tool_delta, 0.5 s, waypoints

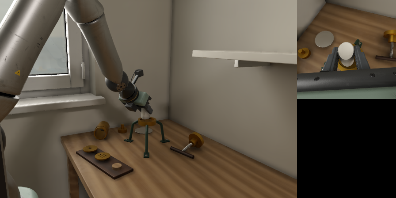R -7 255 929, 43 63 65, 83 0 -56, 32. Base. Camera 411, 0 22 98, 100 -2 0

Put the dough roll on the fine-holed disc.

R494504511500501499499 B500500500
